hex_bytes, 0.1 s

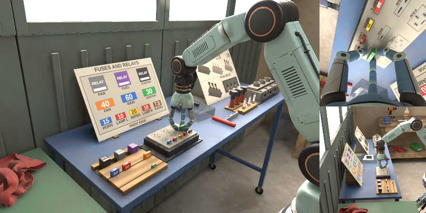R 108 446 879, 4 100 -3, -72 5 69, 23, tips 0 -22 146, 16 10 146, -16 10 146. Base. Camera 507, 2 38 92, 100 -4 0

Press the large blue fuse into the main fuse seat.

8207FE7A9800800800D1E80080080080D8028077F2806807800800800
